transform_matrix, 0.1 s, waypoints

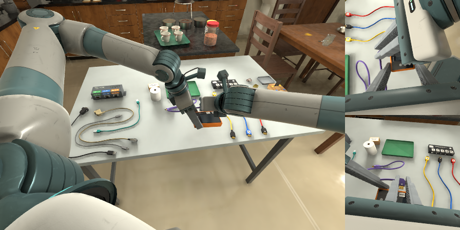R 608 201 120, 50 50 -71, 65 -75 -7, 19. L 527 199 115, 28 -34 -90, -76 -65 1, 70. Camera 123 46 580, 57 38 -73, 55 -84 0
right matrix: 0.571 0.652 0.499 0.608 0.424 -0.755 0.501 0.201 0.703 -0.074 -0.707 0.120; gripper: 0.019
left matrix: 0.586 -0.760 0.283 0.527 -0.680 -0.650 -0.338 0.199 0.441 0.005 -0.898 0.115; gripper: 0.070

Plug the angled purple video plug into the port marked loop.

right matrix: 0.570 0.652 0.499 0.605 0.425 -0.754 0.501 0.198 0.703 -0.074 -0.707 0.120; gripper: 0.000
left matrix: 0.592 -0.754 0.286 0.527 -0.677 -0.657 -0.331 0.199 0.438 0.002 -0.899 0.116; gripper: 0.059
